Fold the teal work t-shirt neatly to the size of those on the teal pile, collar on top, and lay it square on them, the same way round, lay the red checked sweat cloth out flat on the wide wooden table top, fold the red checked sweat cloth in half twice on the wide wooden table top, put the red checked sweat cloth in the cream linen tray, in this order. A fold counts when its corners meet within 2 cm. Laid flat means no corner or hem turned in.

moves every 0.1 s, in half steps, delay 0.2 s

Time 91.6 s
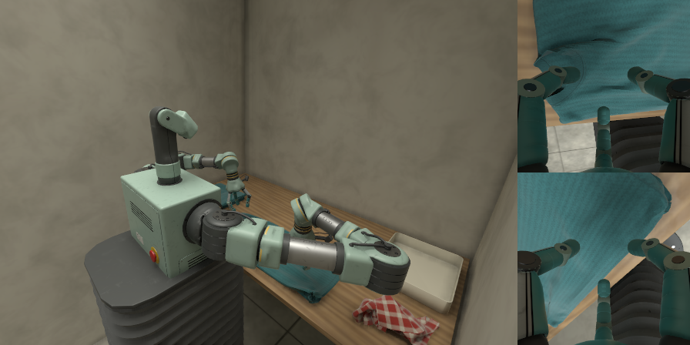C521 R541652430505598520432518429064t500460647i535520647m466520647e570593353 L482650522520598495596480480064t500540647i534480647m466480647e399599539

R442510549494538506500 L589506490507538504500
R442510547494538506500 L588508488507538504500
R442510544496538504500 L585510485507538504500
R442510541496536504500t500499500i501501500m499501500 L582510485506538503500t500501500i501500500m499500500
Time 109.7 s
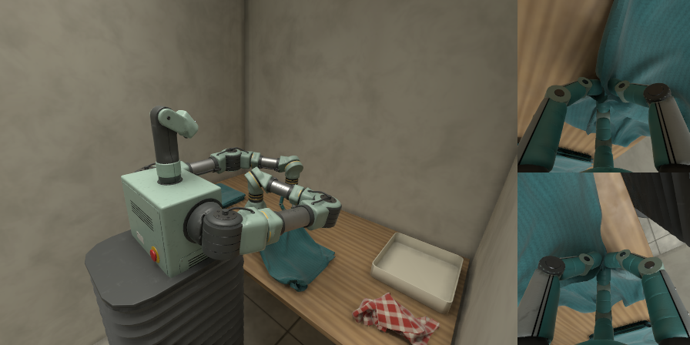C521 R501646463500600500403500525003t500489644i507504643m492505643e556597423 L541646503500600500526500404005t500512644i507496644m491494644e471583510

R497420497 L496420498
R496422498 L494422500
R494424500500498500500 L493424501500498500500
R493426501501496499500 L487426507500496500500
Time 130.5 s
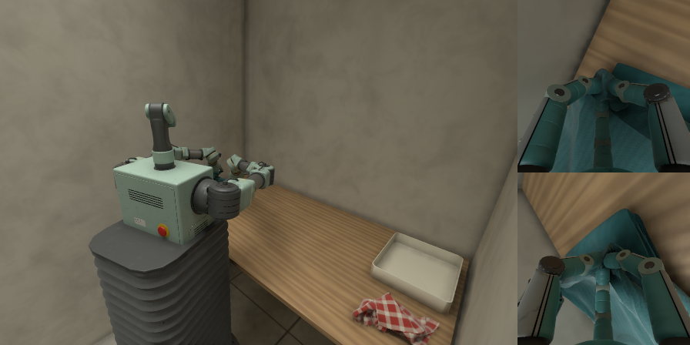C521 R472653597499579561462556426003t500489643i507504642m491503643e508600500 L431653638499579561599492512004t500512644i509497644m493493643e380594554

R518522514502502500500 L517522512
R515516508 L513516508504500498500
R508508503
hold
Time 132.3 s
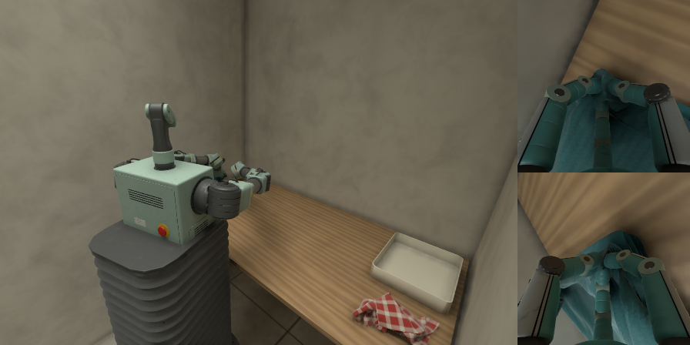C521 R476663602500578562462558428003t500489644i507504643m491503643e505607501 L435663643500578563599492511005t500512644i509497644m493493643e392601552

Rt500509496i489494493m513494493 Lt500502501i502497500m496500501
Rt500503499i496498498m505499498 Lt500506502i507494502m491497503
Rt500495501i505503502m496504502 Lt500506502i507494502m490497503
Rt500493502i508505503m493505503 Lt500505502i506495502m491497503
Rt500493502i509505503m492506503 Lt500501501i502498501m494498502
Ri506503502m495503502 Lm496499501
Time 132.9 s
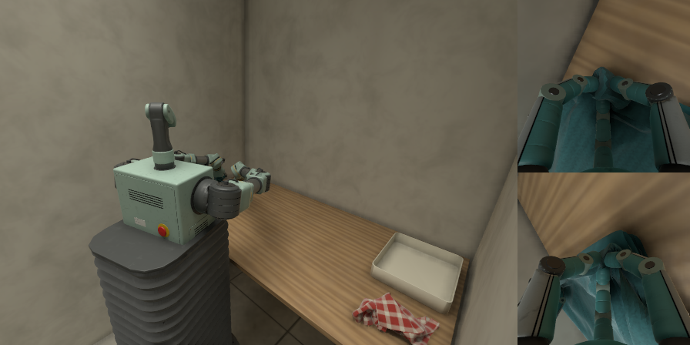C521 R476663602500578562462558428006t500488645i508505644m491504644e504607501 L435663643500578563599492511017t500518646i514492646m486491646e391601552

Rt500496501i504503501m496503501 Lt500501500i502499500m495498501
Lt500502499m495498500
Ri502501500m498501500
Ri501500500
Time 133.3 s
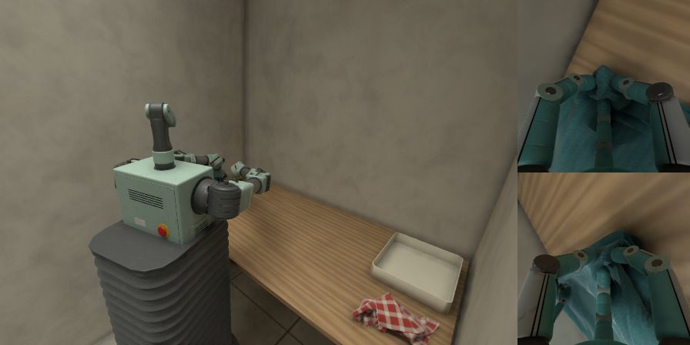C521 R476663602500578562462558428023t500480647i517510646m484509647e505607501 L435663643500578563599491511024t500519647i517490647m482490647e391601552

Rt500498500i503501500m497501500 Lt500503500i503499500m495497500
hold
Ri502501500 Li502499500
Rm499501500
Rt500497500i502502500m497502500 Lt500503500i502498500m496497501
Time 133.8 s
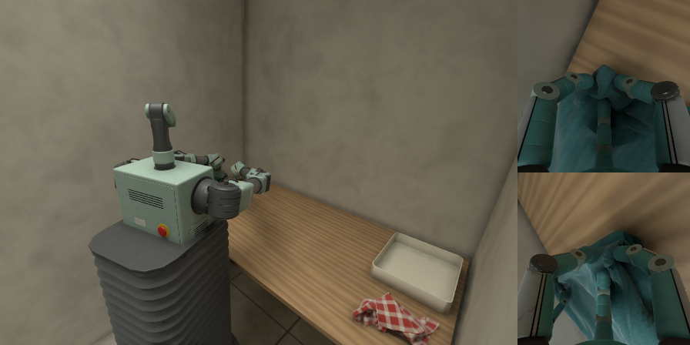C521 R476663602500578562462558428029t500477647i520511647m480511647e505607501 L435663643500578563599491511032t500523647i520489647m478488646e391601552

hold
Ri502501500 Lt500502500i502499500
hold
Rt500497500i503501500m497502500 Lt500503500i503499500m494497501
hold
Rm498501500 Lt500502500
hold
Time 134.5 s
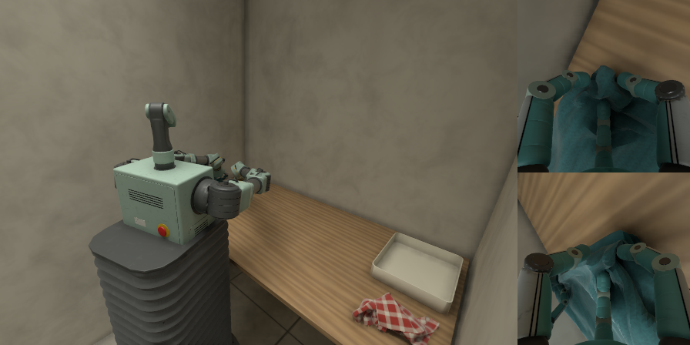C521 R476663602500578562462558428039t500473647i524514647m476514647e505607501 L435663643500578563599491511040t500528647i524486647m475486646e391601552

R501494494t500499500i501501500 L501494494m495497501
R501488494498500500500 L501488492498500500500
R503478490m499501500 L501478490t500501500i501499500
R503468488496498500500 L501468488496500500500
R506460485496498500500t500499500i501500500m499501500 L502458486496498500500t500501500
R506452481494498499500 L502450482494498499500m500500501
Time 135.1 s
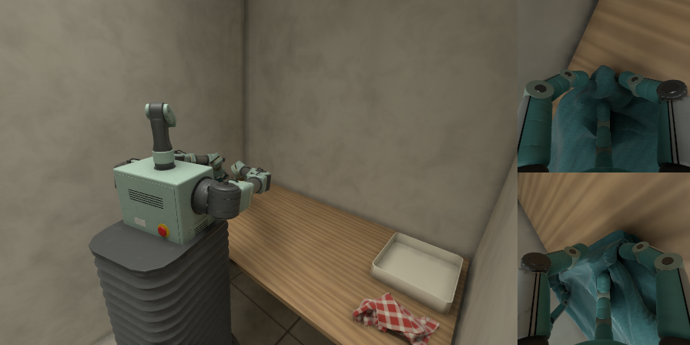C521 R476662602500579562462557427043t500471647i526515647m475514647e505606501 L436662643500579562599492511044t500529647i525486647m472484647e391601552

R507448477494498499500m499500500 L501444478494498499500t500501500i501500500m502501500
R507446473494498499500 L499442476494498499500m503502499
R508448467492498499500t500499500i501501500m499500500 L497442471492498499500t500501500
R508450463492498499500 L496444469492498499500
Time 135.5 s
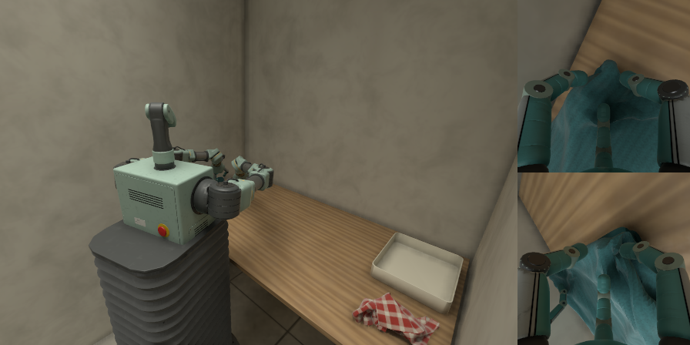C521 R477655599499580560463555425045t500470647i526515647m474515647e508600500 L436655641499580560599491513047t500530647i526485647m471483648e389596553

R509452461492498499500m499501500 L494446465492498499500t500501500i501499500
R507454457492496499500 L492450463492498499500
R507456455492498499500t500499500 L490452461492498499500m499500500
R508460451492498499500 L489454460492496499500
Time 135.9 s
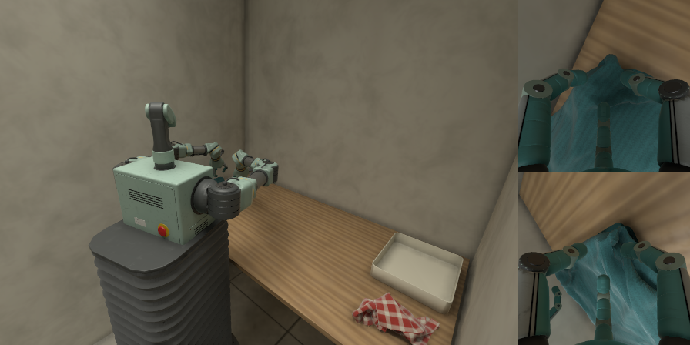C521 R478647594499583556464552423046t500469647i527516647m473515647e513594499 L435646636499583556599492514046t500531647i527485647m473484647e385589554

R508466453492498499500i501501500m499500500 L489458460t500501500
R507472455 L488464462494498499500
R506476462494498499500t500499500m499501500 L490472469t500501500i501499500m499499500
R504484468 L491478475494500499500
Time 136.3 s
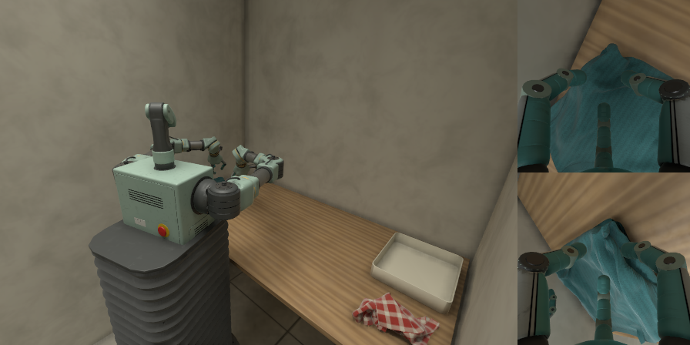C521 R479641587499585553466549420048t500468647i527516647m472516647e519588496 L433639630499585553598491516048t500532647i528484647m472484647e379583554

R503488478 L494486481
hold
hold
hold
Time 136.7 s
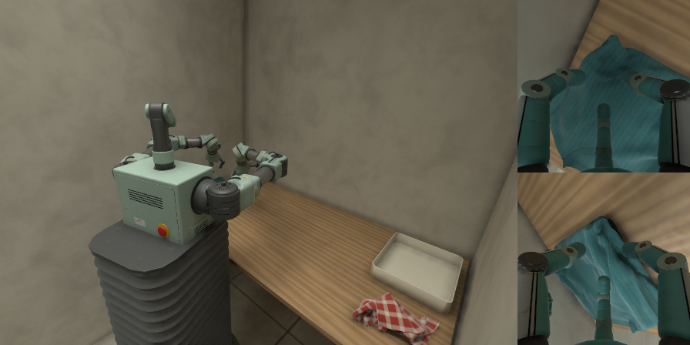C521 R480638581499586550466547418050t500467647i528517647m471517647e522585494 L432636626499586550598492516050t500533647i528483647m471483647e375580554

hold
hold
hold
R500496498
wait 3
B500501500
B503509499
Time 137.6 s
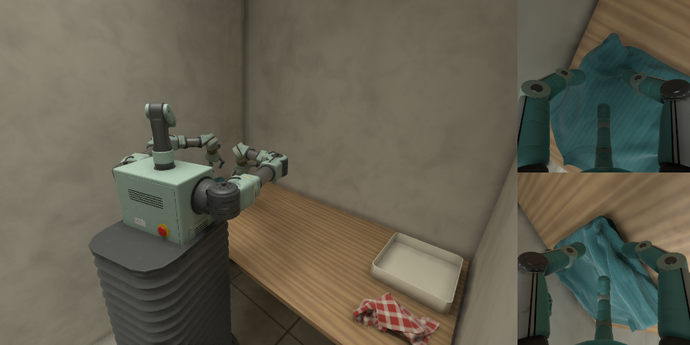C521 R480638581499587550466547418050t500467647i528517647m471517647e522585494 L431636626499587550598492516050t500533647i529483647m471483647e375580554

L500496496 B508522496
B512534494
B512537494
B509529496
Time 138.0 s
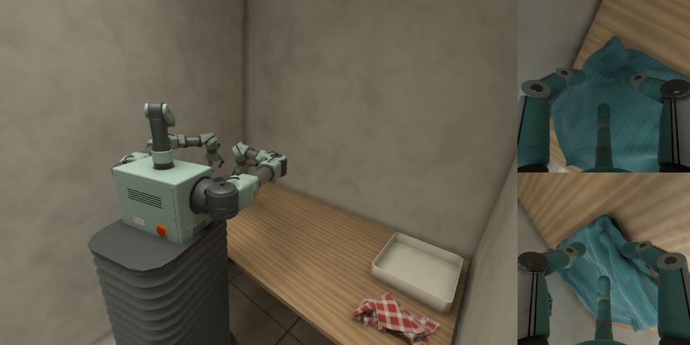C521 R478637583499586551466547419050t500467647i528517647m471517647e520585497 L430634628499586550598492516050t500533647i529483647m471483647e373580557

B505514498
hold
hold
hold
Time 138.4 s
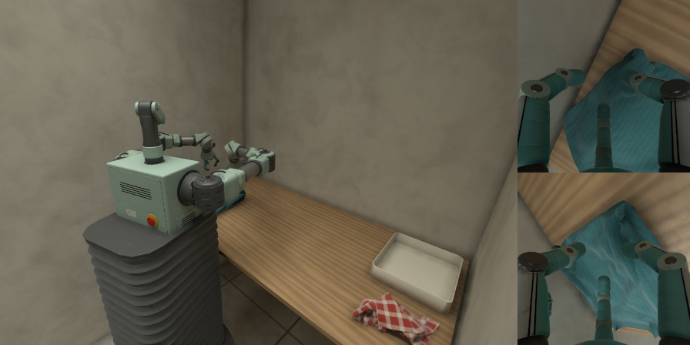C521 R469638593500587550466547419050t500467647i528517647m471517647e512585504 L421637639500587549598491515050t500533647i529483647m471483647e366580566

L494502503500498500500
hold
hold
hold
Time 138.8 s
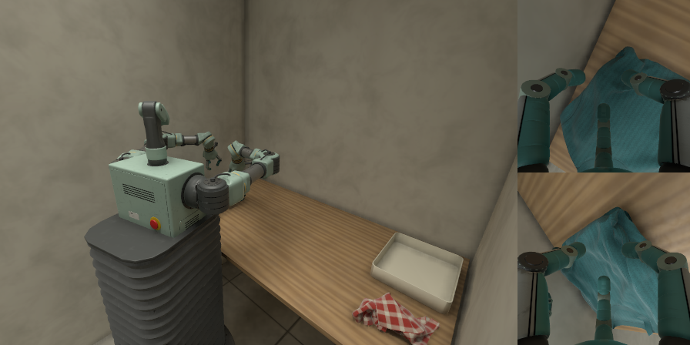C521 R472637590499586550465547419050t500467647i528517647m471517647e513585503 L425635636499586550599492515050t500533647i529483647m471483647e367580565

hold
hold
L503494494
hold
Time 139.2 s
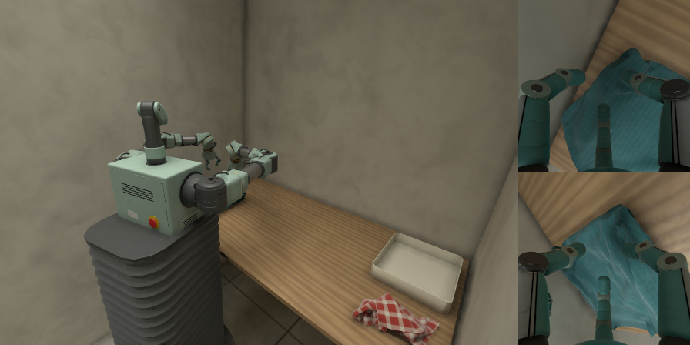C521 R471638591500587550465547419050t500467647i528517647m471517647e513585504 L424636637499587550598492515050t500533647i529483647m471483647e366580566

L498498498
R500498496t500497500i502501500m498501500 Lt500503500i502499500m498499500
R499498492500502502500t500500499i500500499m500499500 L499498494498502500500t500501500i500500499m499500500
R499500488500504504500t500496500i504502500m496502500 L497498492498506502500t500505500i504498500m496498500
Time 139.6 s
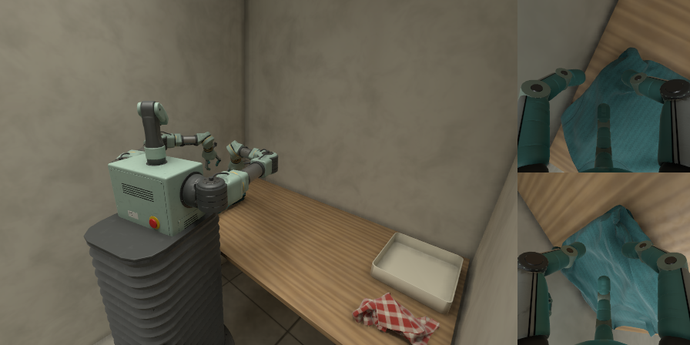C521 R471638591500587550465547419050t500467647i528517647m471517647e513585504 L424636637499587550598492515050t500533647i529483647m471483647e367580566

R495500487497506508500t500500499i501500500m500500499 L495500491496508502500t500501500i501500500m499500500
R493502485497508510500t500494500i505503500m495503500 L493502491496510504500t500506500i506497500m495497500
R492504483495510512500t500499500i501500500m499500500 L491502491494512503500t500501500i501499500m499499500
R492506479495512512500t500494500i506503500m494503500 L489504489494514503500t500507500i506496500m494496500
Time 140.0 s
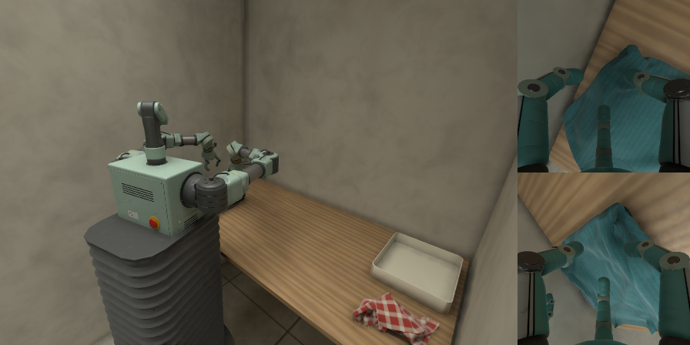C521 R471638590499587550462545419055t500465646i531518647m469518646e513586503 L423636636500587549599493512056t500537647i531482647m468482647e366580566

R490506477495514514500t500499500i501501500m499501500 L487504487492516503500t500501500i501499500m499499500
R488506475494514516500t500494500i506504500m495504500 L485506486491518505500t500507500i507496500m494496500
R487508473494516518500t500499500i501501500m499501500 L483508486489520505500t500501500i501499500m499499500
R487510471494516518500t500494500i506503500m494503500 L483508484489522505500t500507500i507496500m493496500
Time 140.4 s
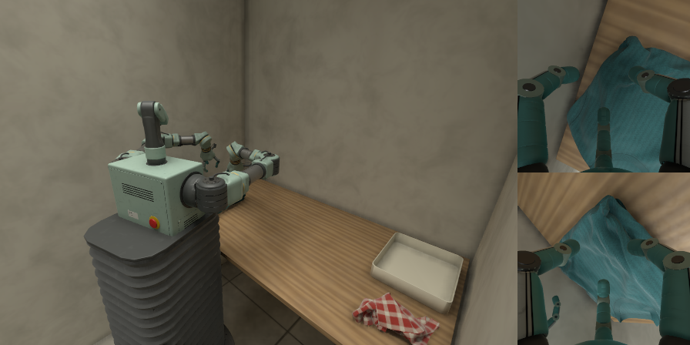C521 R469639587496588547453540421064t500460647i534520647m465520647e514587503 L421637635502589545600495505066t500541647i535480647m465480647e364580566

R485510470494518520500t500499500i501500500m499500500 L481508484487522505500t500501500i501500500m499500500
R485510470494518520500t500493500i506503500m494503500 L481508484487522507500t500507500i507496500m493496500
R485510470492518519500t500499500i501501500m499501500 L481508484487522507500t500501500i501500500m499500500
R485510468492518519500t500493500i506504500m494504500 L483508484489522507500t500508500i507496500m493496500
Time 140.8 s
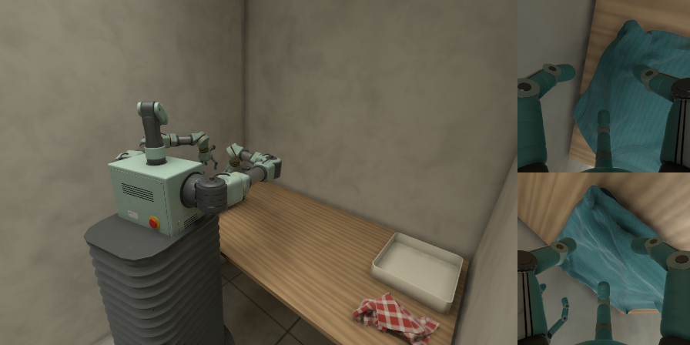C521 R466641583491589545442532425072t500456647i538522647m462522647e516590501 L418639633505592538600498492076t500546647i540477647m460477647e361580565

R485508468492518519500t500499500i501501500m499501500 L483508484489522505500t500501500i501500500m499499500
R485510468492518519500t500494500i506503500m494503500 L481508484489522505500t500508500i507496500m493496500
R485510470494516520500t500499500i501500500m499500500 L481510484487522505500t500501500i501499500m499499500
R485510470494516520500t500494500i506503500m494503500 L481510484487524507500t500508500i507496500m493496500
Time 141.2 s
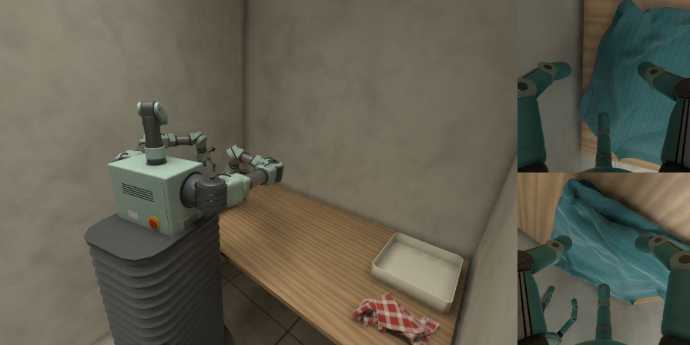C521 R463643578485589542431522431082t500451647i542524647m458524647e518594500 L415641631506595532598501479087t500552647i544475647m456474647e359580565

R485510470494518521500t500499500i501501500m499501500 L483510484487524507500t500503500i502499500m498499500
R485510470492518519500t500493500i506504500m494504500 L483508484489522507500t500507500i507496500m493496500
R485510468492518519500t500498500i501501500m499501500 L483508484489522505500t500502500i501499500m499499500
R485510468492518519500t500493500i506504500m494504500 L481508484487522505500t500507499i507496499m493496499
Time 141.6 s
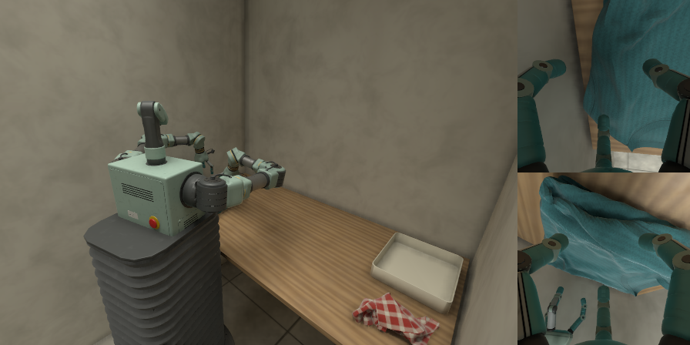C521 R460645573479589541422511438091t500446647i546527647m454527647e520598498 L412644628506597524594503466099t500558647i549472647m451471647e357581565

R485510468492518519500t500498500i501501500m499501500 L481508484487522505500t500503499i501500499m499500499
R485510470494518521500t500494500i506503500m494503500 L481508484487522507500t500507500i507496500m493496500
R485510470494518520500t500498500i501500500m499500500 L483508484489522507500t500502500i501499500m499499500
R485510470494518520500t500494500i506503500m494503500 L483508484489522507500t500505500i506496500m494496500
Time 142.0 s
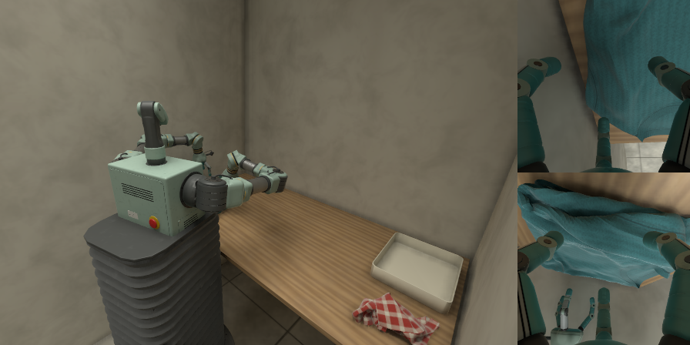C521 R458648569474588540416499446101t500441647i550529647m450529647e522603496 L409646626506599516589502454110t500564646i554469647m446469646e357581565

R485510470492516519500t500498500i500500499m500500499 L483508484487522505500t500502500i502499500m498499500
R485510470492516519500t500495500i506504500m494504500 L483508484487522505500t500506500i507496500m493496500
R487508473494516518500t500498500i501501500m499501500 L485508486489520505500t500503500i502499500m498499500
R488508475494514516500t500494500i506504500m494504500 L487508487491518505500t500506500i506497500m494497500
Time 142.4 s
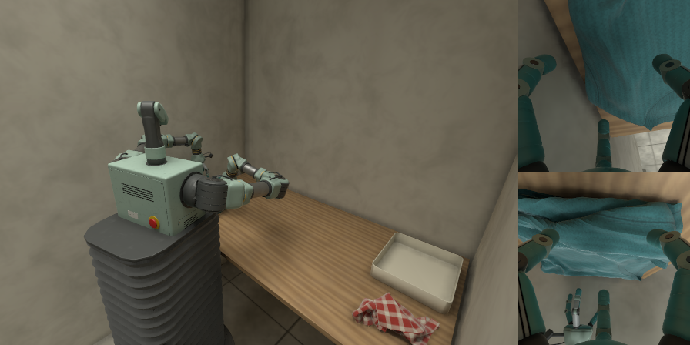C521 R455650564468586539411487455110t500436647i554531647m446531647e523609493 L406648624504600509582502443121t500569647i559466647m441466647e357581565

R490506477495512514500t500498500i501500500m499500500 L489506487492516503500t500503500i502499500m498499500
R492506479495510512500t500495500i506503500m494503500 L489504487494514503500t500506500i506496500m494496500
R492504483497510510500t500498500i502501500m498501500 L491502489494512503500t500503500i502499500m498499500
R493504485497508510500t500495500i506503500m494503500 L493502491496510504500t500506500i506497500m494497500
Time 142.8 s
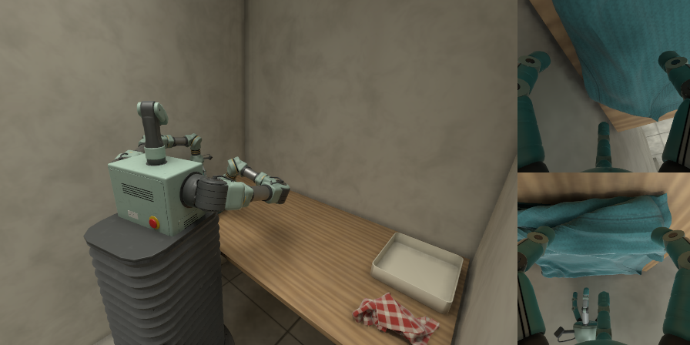C521 R452651561463584539410478463120t500431647i558534647m442534647e524614490 L404649622502600503575501434133t500576646i564463647m436463647e358582565

R495502487 L495500493496508502500
R497500492499504506500 L497500494
R499498494500502502500
hold
